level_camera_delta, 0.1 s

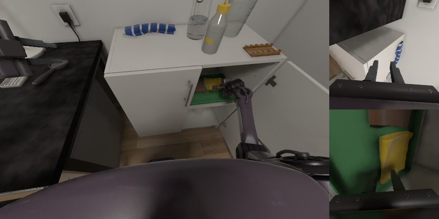R 415 590 564, 16 75 64, -12 -63 76, 32. L -328 182 312, 29 53 80, -6 -82 57, 29. Base. Camera 639, 0 84 54, 100 0 0

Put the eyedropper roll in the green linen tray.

R499491496502500500500 L500500500500500500500 B500500500
